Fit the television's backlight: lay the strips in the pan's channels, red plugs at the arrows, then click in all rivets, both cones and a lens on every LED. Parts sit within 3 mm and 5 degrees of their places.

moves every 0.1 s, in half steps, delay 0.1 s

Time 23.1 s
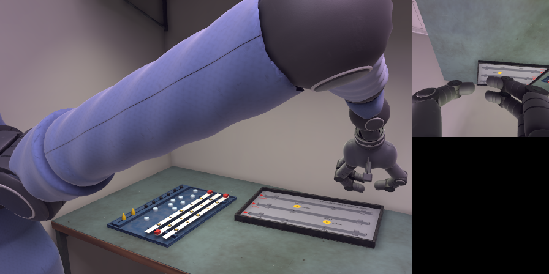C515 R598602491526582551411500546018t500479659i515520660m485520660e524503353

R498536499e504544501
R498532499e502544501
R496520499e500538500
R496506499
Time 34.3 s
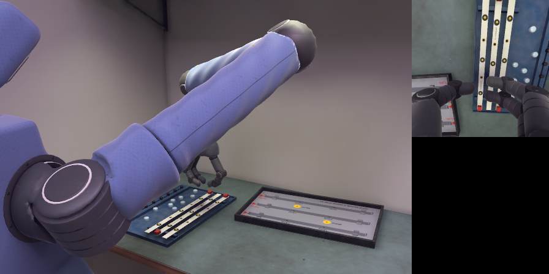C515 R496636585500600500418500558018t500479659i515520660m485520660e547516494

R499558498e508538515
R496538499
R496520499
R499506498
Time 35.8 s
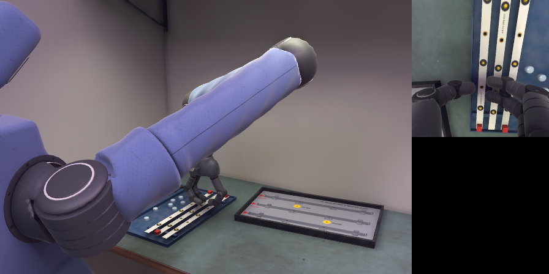C515 R496651585500600500418500558018t500479659i515520660m485520660e549524497

R493504496
R489512495
R490520497
R492524498500498500500
R494522498
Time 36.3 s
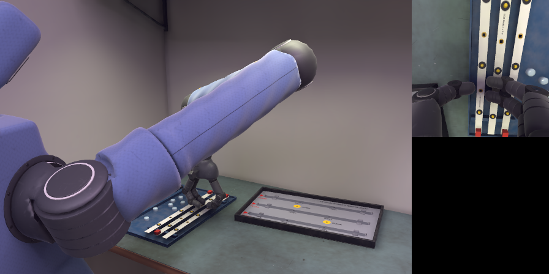C515 R495654584500600500418500558018t500479659i515520660m485520660e549526498

R496514499
hold
hold
Rt500504500i500497501m500497501
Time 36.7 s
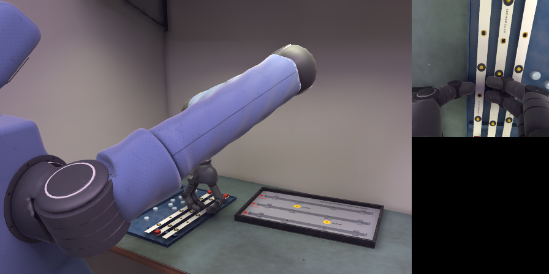C515 R495657584500600500418500557018t500479659i515520659m485519659e549528499

Rt500505500i500496501m500496501
hold
Rt500504500i500495500m500495500
Rt500499500i500499500m500499500
Rt500501498i500498499m500499499
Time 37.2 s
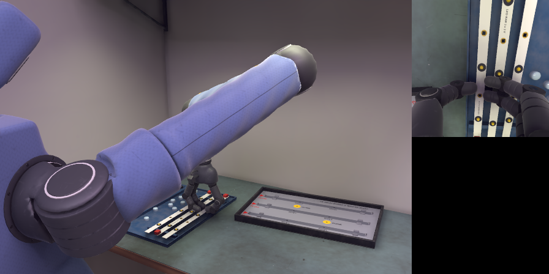C515 R495657584500600500418500557011t500483659i515516660m485516660e549528499

Rt500502498m500499499
hold
R498496499t500503499i500498500m500498500
R498486499i500498499
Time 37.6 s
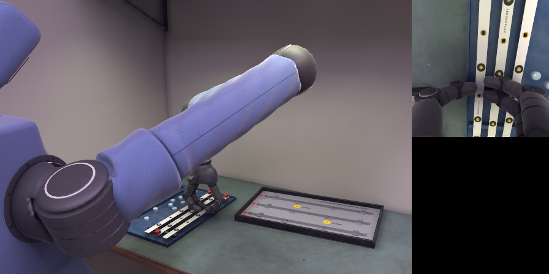C515 R495658584500600500418500557010t500483658i515515660m485515660e549528499

R498472499
R501458498t500503498i500497498m500497498e499476489
R507450496e500472484
R530452488500494500500t500505498i500496498m500496498e513478468
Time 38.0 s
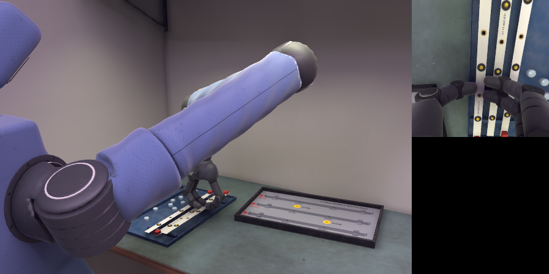C515 R495653584500600500418500557010t500483658i515515660m485515660e549525498

R555464482500486500500e524486457
R564478480499476502500e527490456
R557488482499468502500t500506497i500495498m500495498e526494459
R547492486499466502500e522498467
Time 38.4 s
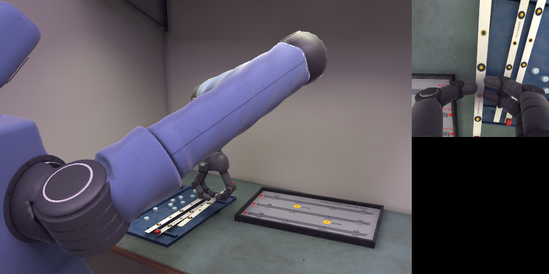C515 R504645582499600500414499551010t500483659i515515660m485515660e553520489

R541494486500466500500e516498473
R541496486500466500500e515498475
R541496486499464502500e513496477
R541496486501464502500
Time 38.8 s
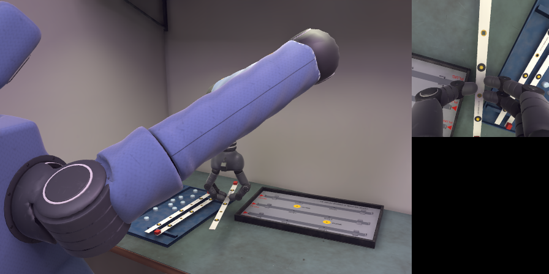C515 R516645578498600500403498523009t500483659i515515661m485515660e556519482

R541496488501466502500
R539498488499466502500e518514480
R539498488500466500500e524528482
R541498486500464500500
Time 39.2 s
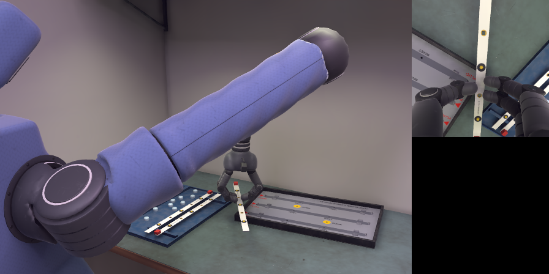C515 R524644576496600500400496500009t500483659i515515661m485515660e560519476

R541496486499464502500
R541496486498466501500
R539496488498466501500
R539496488499466502500
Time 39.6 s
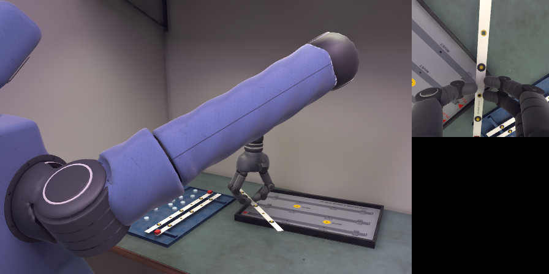C515 R535645572494600498405494469009t500483659i515515661m485515660e563521472

R541496486500464500500e510510488
R541496486498464499500e513522491
R541498488498466501500e510516494
R539498488498466501500e502502499
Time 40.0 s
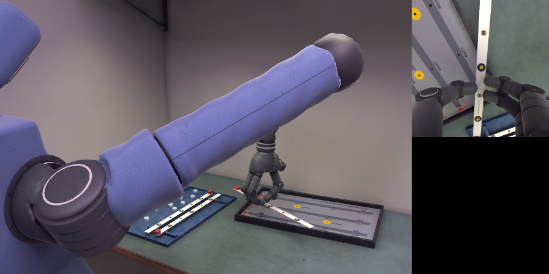C515 R543644570494600496415493448009t500483659i515515661m485515661e564522469

R539496488498464501500e498496499
R541498486498464499500e498496501
R545498488498466499500e498496501
R554504484498468499500e500500500
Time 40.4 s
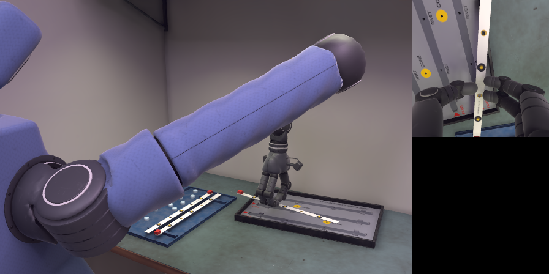C515 R554645567494600493435491425009t500483659i515515661m485515661e565521468

R561510482500472500500e502504499
R552520483500482500500
R537528487500492500500e514534502
R517530492e518546503
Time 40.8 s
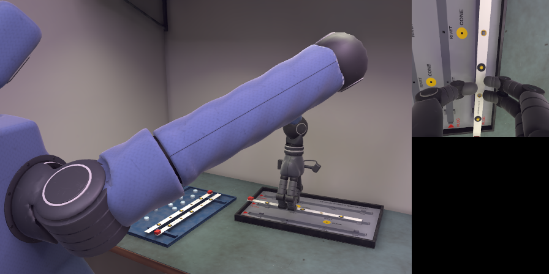C515 R566647563495599491450490414009t500483659i515515661m485515661e565521467

R502524499e513538504
R496510499e507522506
hold
hold
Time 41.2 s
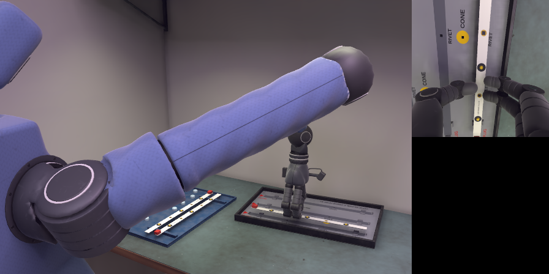C515 R569653562495599491452489413009t500483659i515515661m485515661e568528466

hold
hold
R498498499
hold
hold
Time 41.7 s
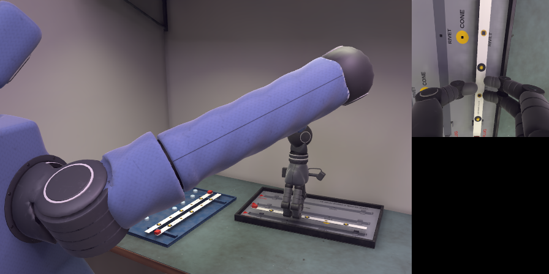C515 R569653562495599491452490413009t500483659i515515661m485515661e568528466

hold
R492506500500498500500
R487516501
R492518500
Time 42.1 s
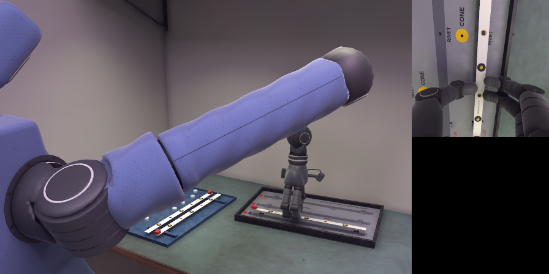C515 R568655562495599491453490412009t500483659i515515661m485515661e568528466

R496516499
hold
R496500499
hold
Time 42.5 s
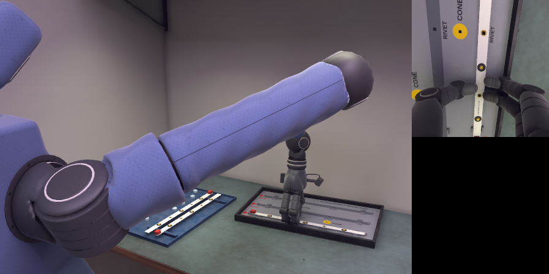C515 R568658562495599491453489412009t500483659i515515661m485515661e569530467

hold
Rt500504498
Rt500501499i500498499m500498499
Rt500499500i500501500m500501500
Rt500498500i500503500m500503500
Rt500496500i500504500m500504500
Rt500495500i500505500m500505500
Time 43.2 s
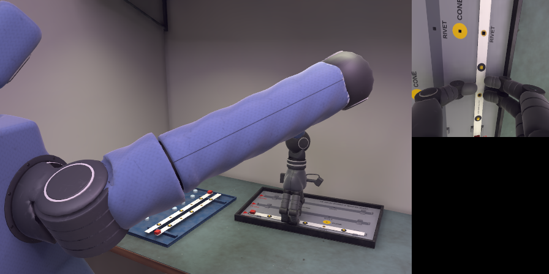C515 R568658562495599491453490412011t500483658i515516661m485516660e569530467

hold
R498498499i500503500m500503500
R498496499i500502500
R498484499i500502500
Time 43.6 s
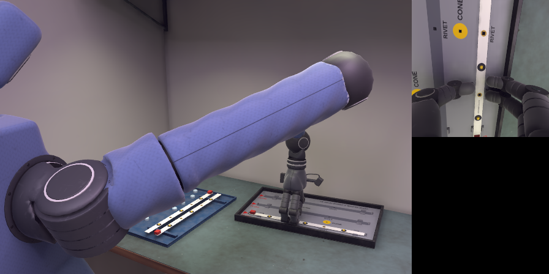C515 R568658562495599491453490412019t500478658i515520660m485520660e569530467

R496470499
R487454501500498500500i500499500m500499500
R473444501500494500500t500501500
R445448505501484498500e483468508
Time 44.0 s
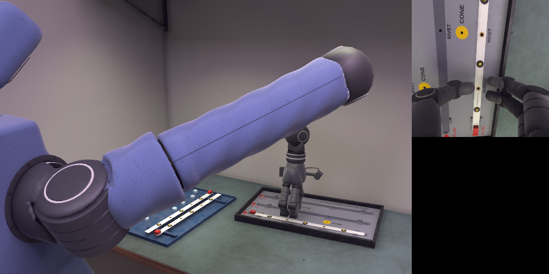C515 R566651563495599491454490412021t500478658i515521660m485521660e568528466

R421462509501474498500e478468519
R416474510502468499500
R423484510502464501500
R429490507502464501500
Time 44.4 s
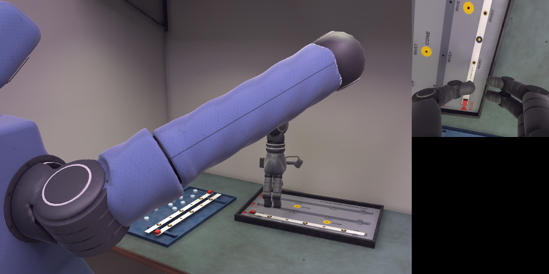C515 R550644565498600492473492404019t500479658i515520660m485520660e564521468

R431494508502464501500
R429496507502462501500e481486524
R427496509502462501500e480486526
R428496507502464501500e483490524
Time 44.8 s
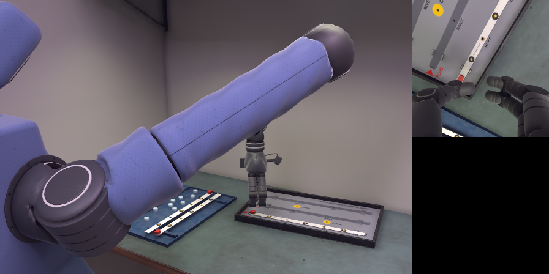C515 R535644567501600493501493400019t500479658i515520660m485520660e560517473

R429496507504464501500e483492522
R431498508503464503500e483492522
R431498508501462502500
R431496508502462501500
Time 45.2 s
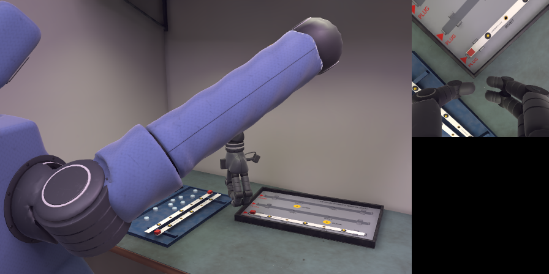C515 R520644569502600495529495404019t500479658i515520660m485520660e556513478

R429496507504464501500
R429496507503464503500
R431498508501464502500
R431498510501462502500e475492530
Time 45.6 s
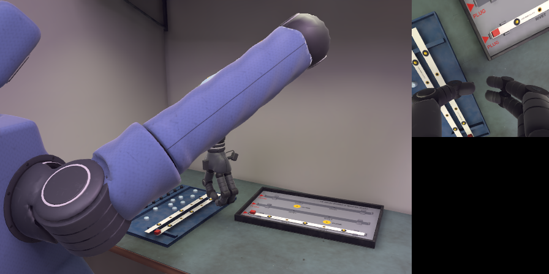C515 R505643571502600498555497416019t500479658i515520660m485520660e551511484

R429498509501464502500e473492530
R421502509501464502500e472496534
R416508510503466503500e470502540
R423518508501476502500e474510541
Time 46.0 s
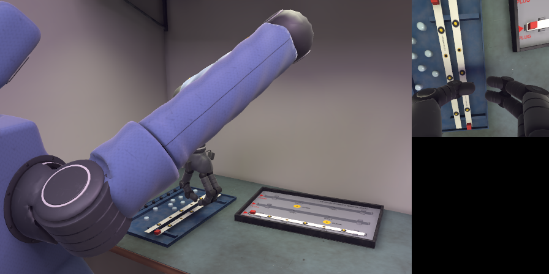C515 R489644574501600499576499435019t500479658i515520660m485520660e544509491

R438528506501486502500e479518540
R463530504e490522528
R485524500e500522516
R496512499500500500500
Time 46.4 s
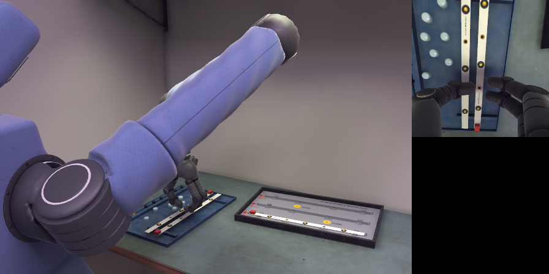C515 R478650575500600500582500442019t500479658i515520660m485520660e539511500

R499502498
R498498499
hold
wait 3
R498510501
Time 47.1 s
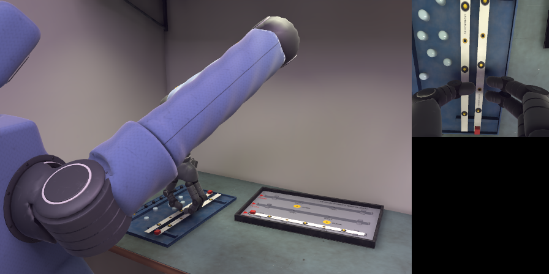C515 R478652575500600500582500442019t500479658i515520660m485520660e539512501

R497522503
R498526501
R498520499
R499510498
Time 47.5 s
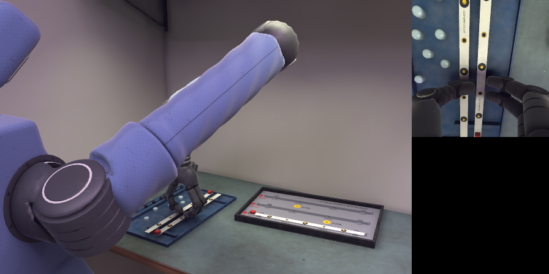C515 R478655576500600500582500442019t500479658i515520660m485520660e539515503

hold
Rt500499501
hold
Rt500503501i500496500m500495500
Rt500504501i500495500
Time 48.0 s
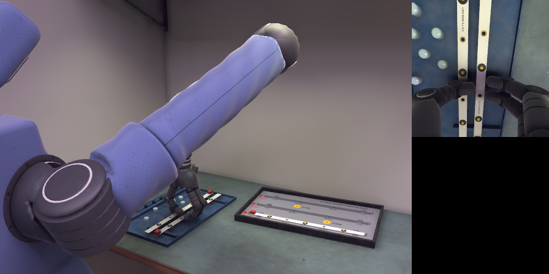C515 R478657576500600500582500442018t500479658i515520660m485520660e539516503

Ri500495500m500495500
Rt500503500i500495500m500495500
Rt500498500i500495500m500499500
Rt500500499i500498499m500498499
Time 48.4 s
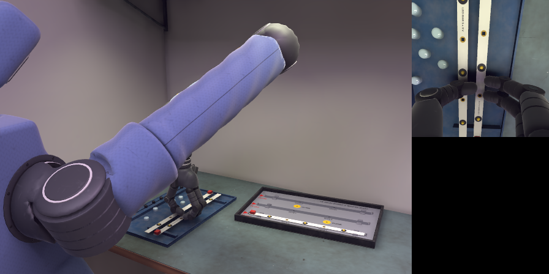C515 R478657576500600500582500442010t500482659i515515661m485515661e539516503

Rt500503498i500497498m500497498
Rt500503498i500499498m500498498
R498496499t500504499i500498499m500497499
R498486499
R498472499
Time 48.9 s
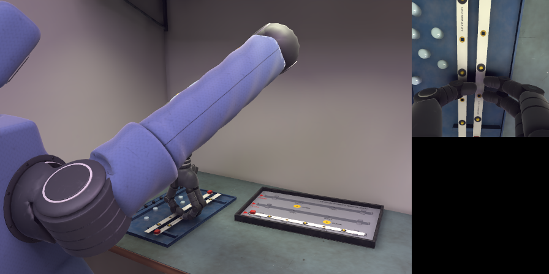C515 R478657576500600500582500442010t500482658i515515660m485515660e539516503

R500458500t500504498i500497499
R508450500t500505497i500496498m500496498
R535454501500502500500
R564466501500508500500e525488461
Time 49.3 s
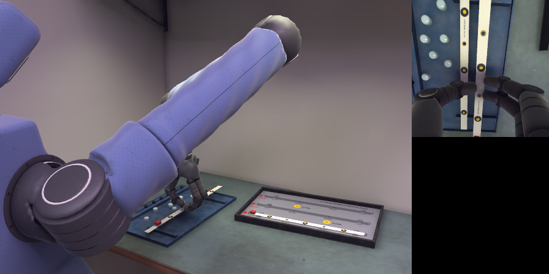C515 R480648576500600500582500442010t500482659i515515660m485515661e539511499

R580480503500518500500t500507496i500495497m500495497e532498459
R584488505500528500500e535510464
R576494502500534500500e540526469
R565494504500534500500e547546474
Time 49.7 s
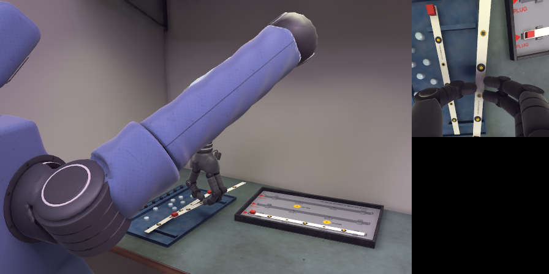C515 R498645577500600500571500430010t500482659i515514660m485515660e546510490

R562496503501536498500e539546480
R562498503499536498500e528530481
R562498503499534498500e522518481
R562496503501536498500e520516481
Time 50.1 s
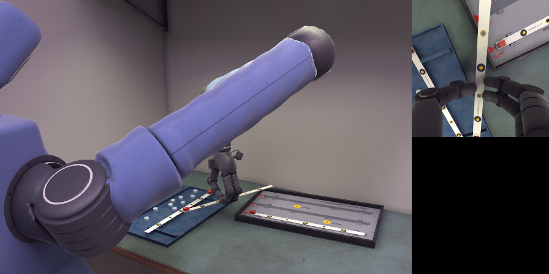C515 R513645577499600500550500413010t500482659i515514660m485514660e554518484

R562496503501536498500e520516481
R562498503501534498500e519516483
R562498503500534500500e517516484
R562496503500534500500
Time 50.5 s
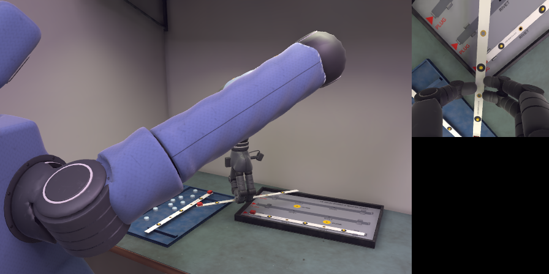C515 R527645578500600500525500403010t500482659i515514660m485514660e559520480

R562496503501536498500
R562496503501536498500
R562498503501536498500
R562498503501534498500
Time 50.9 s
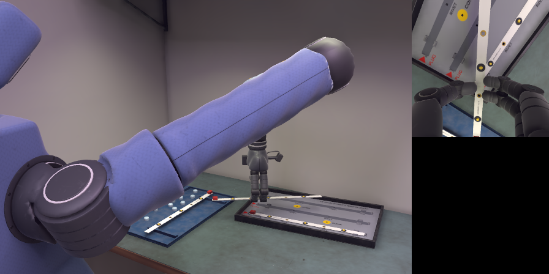C515 R542645578499600500497500400010t500482659i515514660m485514660e562524476

R562496503501534498500
R563496503501536498500e507512498
R567496504501536498500
R572498503501534498500
